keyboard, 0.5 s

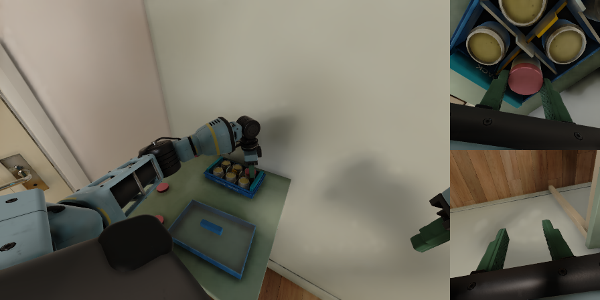R 348 259 114, 6 99 13, -89 0 46, 50. L 114 423 505, 16 99 0, 3 -1 100, 46. Base. Head 41 32. Camera 802, 0 53 85, 100 0 0

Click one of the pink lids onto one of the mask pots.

L> f3 x10
